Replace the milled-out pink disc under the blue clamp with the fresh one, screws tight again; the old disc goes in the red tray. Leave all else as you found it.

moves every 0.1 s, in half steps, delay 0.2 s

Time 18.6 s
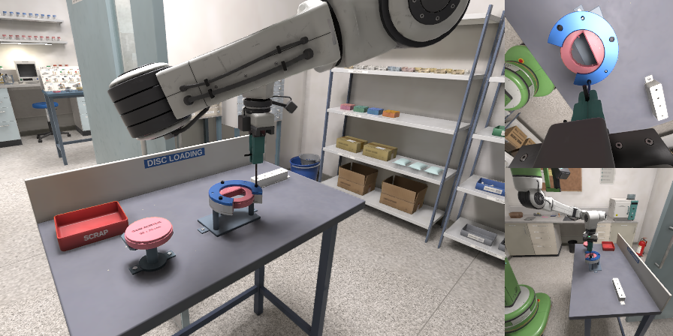C522 R507572429500600500442500581004e468526358

hold
hold
R496484502
R491468504502508501500
R488470504502534501500
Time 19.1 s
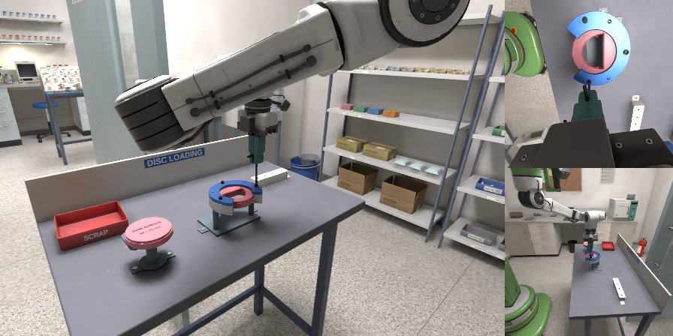C522 R507572429500600500427500568004e468526358

R490484505500566500500e485462505
R486492508500588500500e485458502
R484496507500600500500e487460501
R487498506500606500500e489462503
R487500506499608502500e489464503
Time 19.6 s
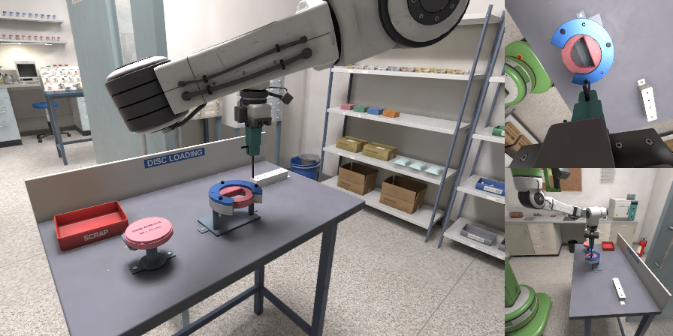C522 R504566431500600500470500595004e465517359

R487498506500608500500e492468505
R487498506500606500500e493472503
R490500505500606500500e493470503
R490500505500608500500e493470503
R490498505500608500500e495474504
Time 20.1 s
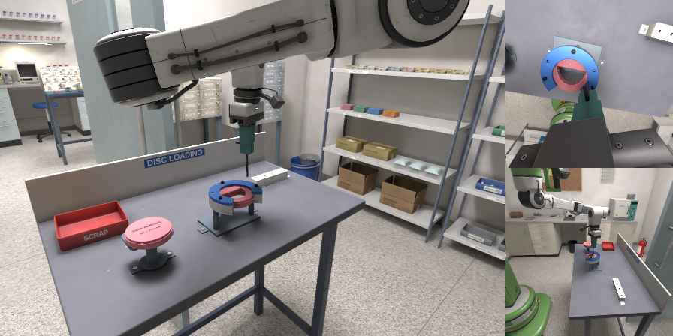C522 R500566433500600500562500578004e463509359

R490498505500608500500e495474504
R490498505500608500500e497476505
R488500504500608500500e496476502
R490500505502608501500e498478503
R490498505502608501500
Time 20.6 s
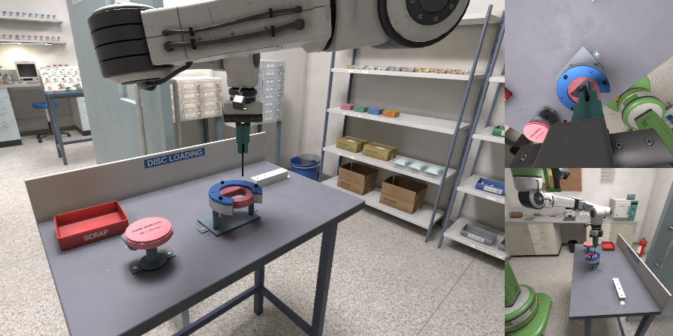C522 R498566434500600500600500491004e461502360

R490498505500606500500e502508501
R488500504499606502500e501512498
R487500506499608502500
R489498507500608500500
R489498507500608500500
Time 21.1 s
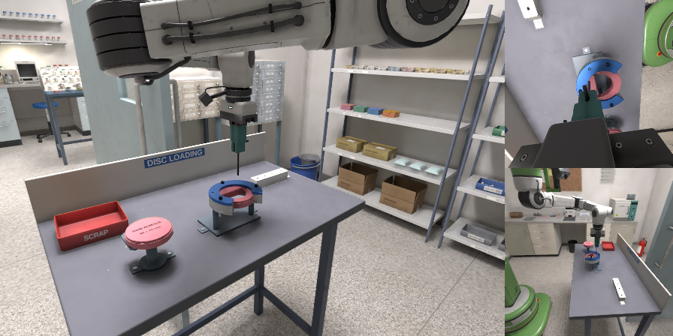C522 R494566436500600500549500413004e461501361

R487498506502608501500e502512497
R484500507500608500500
R481500507500604500500
R483500508500586500500
R486498508500564500500
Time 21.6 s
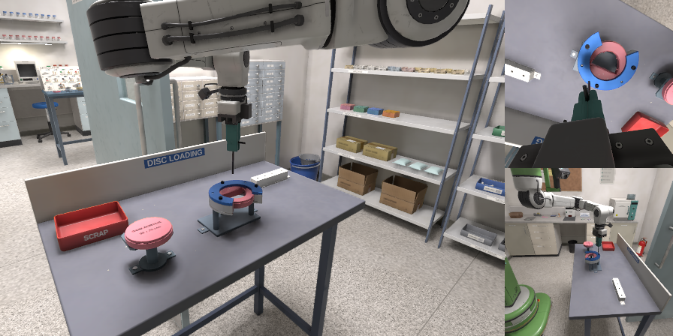C522 R491566437500600500463500407004e461501360

R490498505500536500500
hold
hold
hold
R489506484
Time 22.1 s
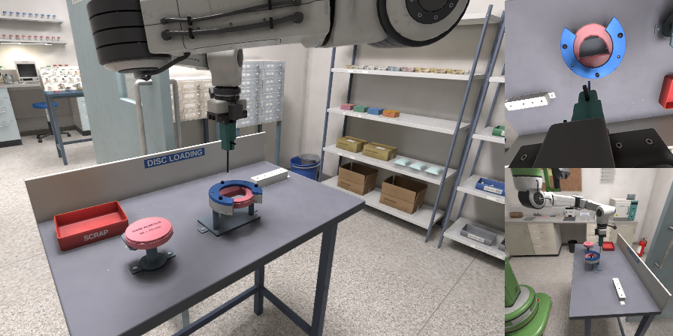C522 R488566439500600500423500436004e461500361

R479512473
R482520477500502500500
R492524490
R499524497
R500518500
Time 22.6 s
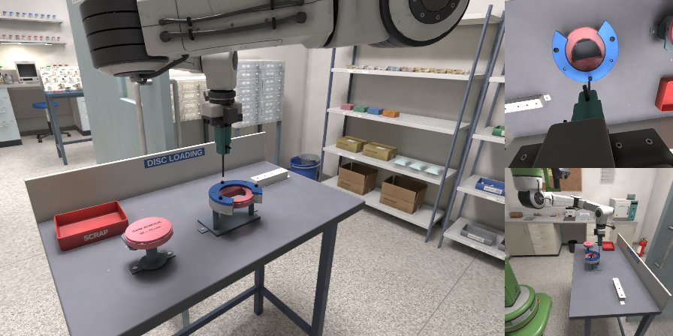C522 R485569435500600500423500436004e461502356

R500508500
hold
hold
R500502500500456500500e500502500
R502502501500412500500
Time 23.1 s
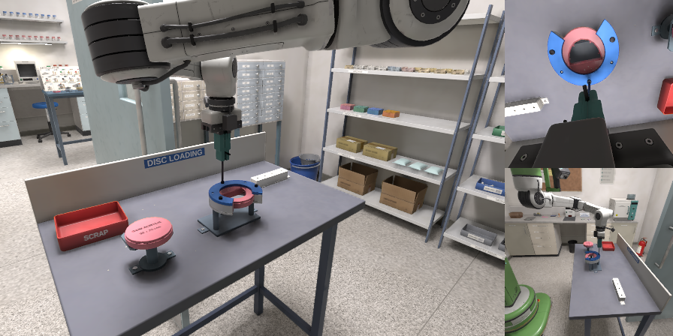C522 R485572435500600500423500436004e462503356

R501502503500392500500
R501502503500390500500
R499502502500390500500e504522498
R499502502502390501500
R499502502502390501500
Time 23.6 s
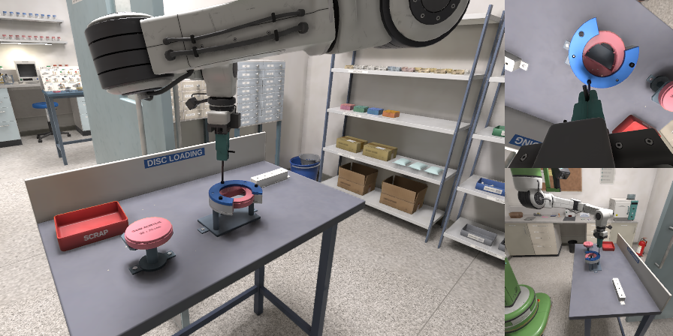C522 R485572435500600500492500400004e462507356

R499502502500390500500e505522496
R499502502501390498500
R497502501500390500500
R498502499500390500500
R498502499500390500500e509530496
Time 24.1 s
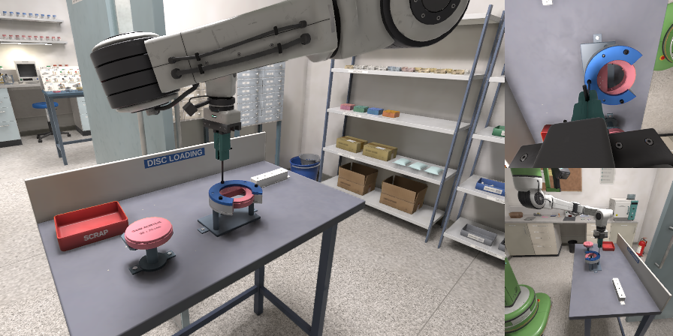C522 R484572436500600500585500447004e464514356

R498502499500390500500
R498502499500390500500
R498502499500390500500e511532497
R498502499500392500500e508522498
R499502497500392500500e501504498
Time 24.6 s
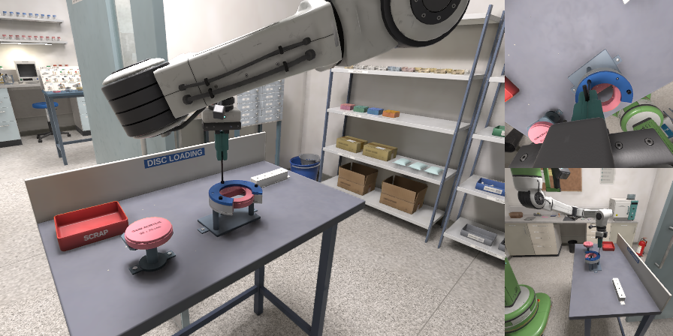C522 R484572436499600500595501533004e466521355

R499502497500390500500e502506497
R499502497500390500500e499498497
R501502498500390500500e501502498
R501502498500392500500e499500497
R501502498500392500500e499500497
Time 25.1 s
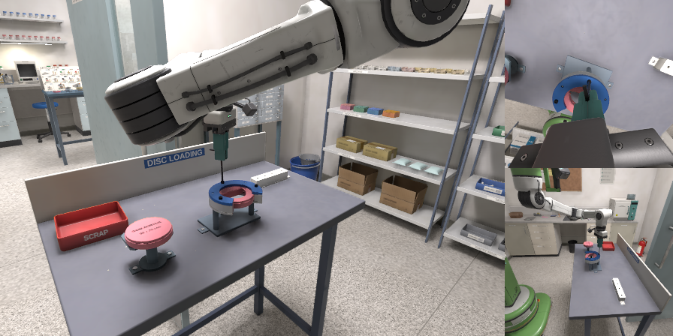C522 R484572435499600500515500599004e467523355

R501502498501390498500e502504497
R501502498501390498500e499498497
R501502498500392500500
R503502499500398500500e509522501
R503502499502434501500
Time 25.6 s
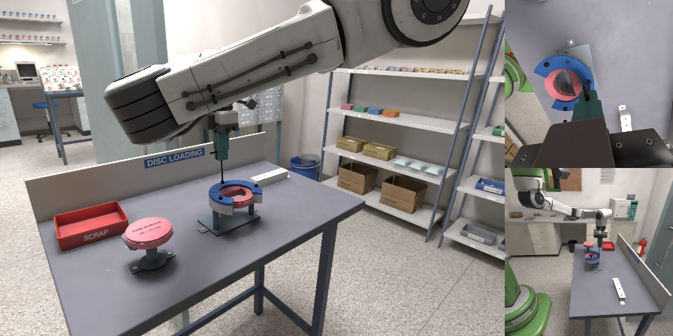C522 R484572435500600500426500567004e467524355

hold
R500502500500496500500
hold
R500500500
R500486496500504500500
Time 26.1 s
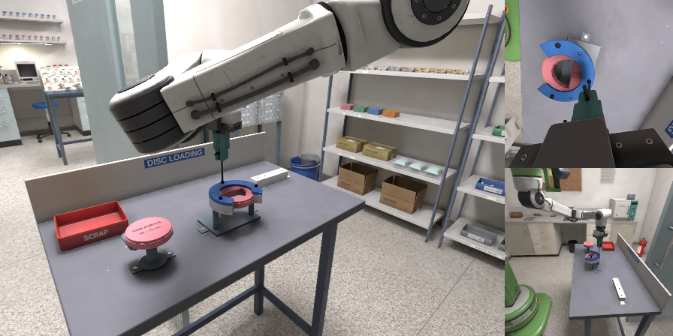C522 R484572435500600500409500542004e468526355

R500472493500510500500
R499472487500536500500
R497484489500566500500e489470488
R500494488500588500500e488466485
R500496488500600500500e490466486
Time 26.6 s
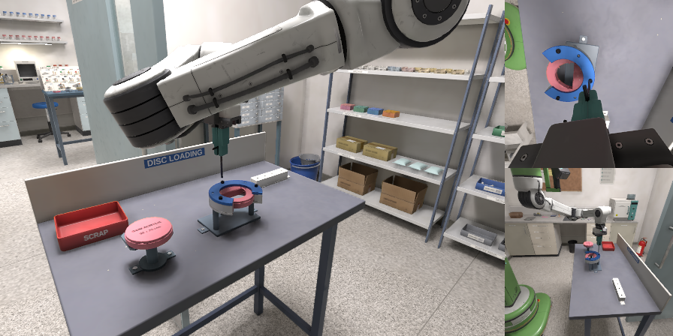C522 R484567433500600500423500564004e467522353

R499498487500604500500e492470486
R499498487500604500500e493472489
R499498487500604500500e493472489
R497498489500606500500e494472491
R499498490500606500500e494470491
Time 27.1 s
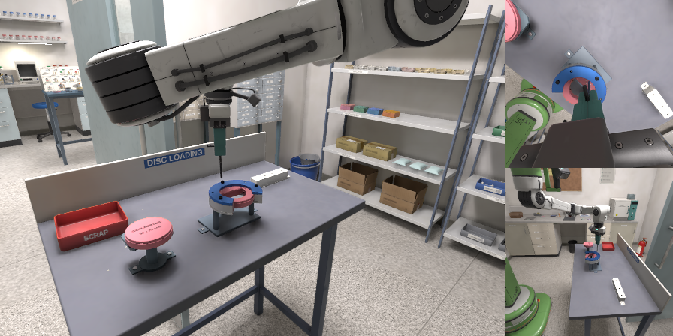C522 R483567429500600500506500600004e464514349

R499500490499606502500
R499498490499606502500
R499498490500604500500
R499498490500604500500e496474491
R498500492500606500500e496472495
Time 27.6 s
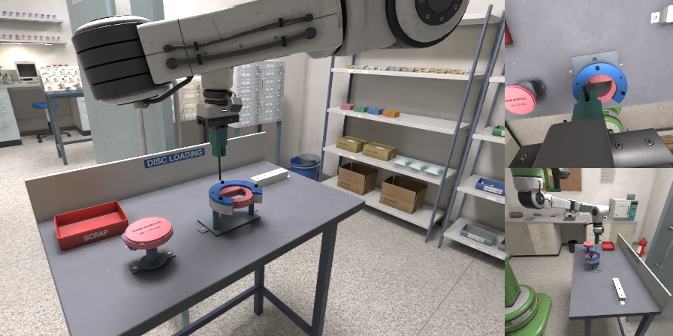C522 R483567427500600500585500552004e463508346

R500500493500606500500
R498498492500606500500
R499498490499606502500e497476493
R500498488499606502500e501496491
R499498490500604500500e505512489
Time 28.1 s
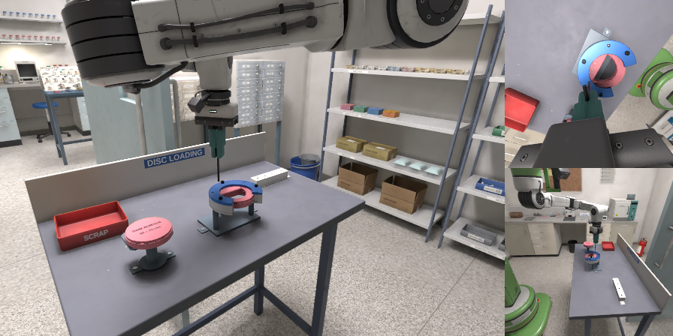C522 R483567424500600500591500459004e462501345

R499498490500604500500
R499500490499606502500
R499500490500606500500e502502489
R497498489500606500500e505516484
R499498487500606500500e504504486
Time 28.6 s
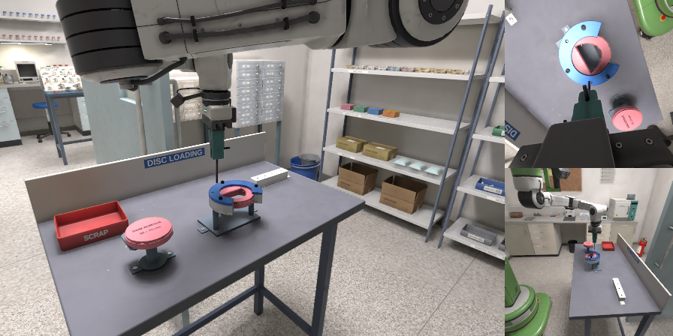C522 R482567422499600500528500404004e463502342

R500498486500604500500
R498498485500602500500e502492485
R498498485500586500500e503498483
R499498487500564500500
R500498493500534500500
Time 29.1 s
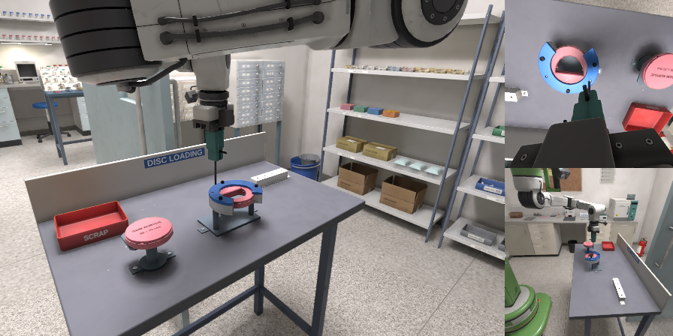C522 R482566418500600500434500425004e464502337

R499500497500512500500
hold
hold
R514502481
R526508462
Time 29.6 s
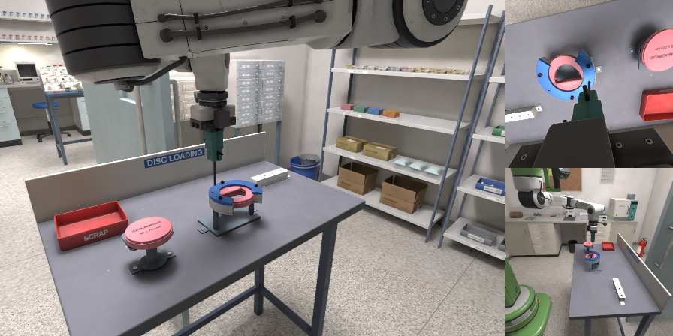C522 R482566417500600500423500436004e464501336

R522518464
R512526481
R506524494
R502518497
R500510500
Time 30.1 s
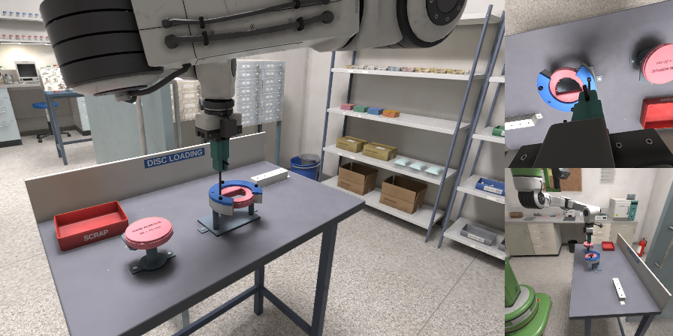C522 R486571411500600500423500436004e466504331

hold
hold
R500502500500456500500
R502502501500412500500
R501502503500392500500
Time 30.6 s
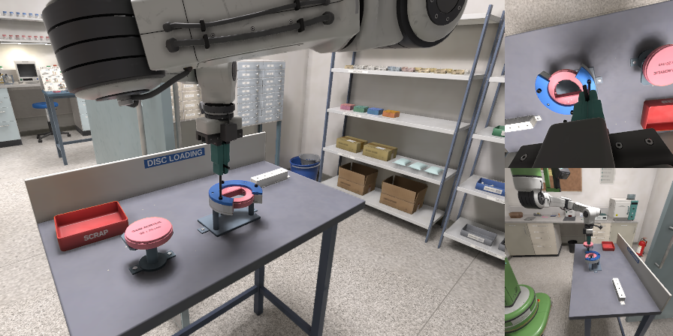C522 R486572411500600500431500428004e466506331

R501502503500390500500e507530500
R499502502500390500500
R499502502500390500500
R499502502500388500500
R499502502500388500500
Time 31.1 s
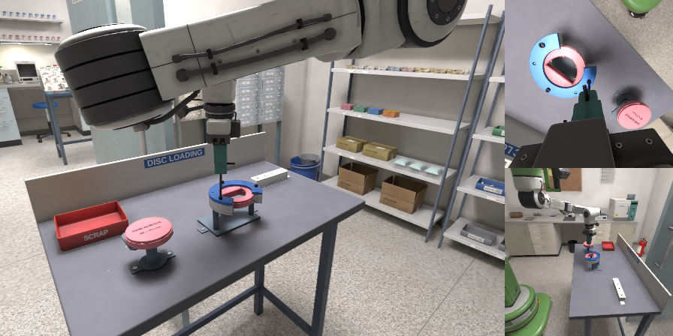C522 R486572411500600500522500402004e468514331

R499502502500390500500
R498502499500390500500e513532499
R498502499500388500500e503506499
R498502499500388500500e501500498
R498502499500390500500e498494499
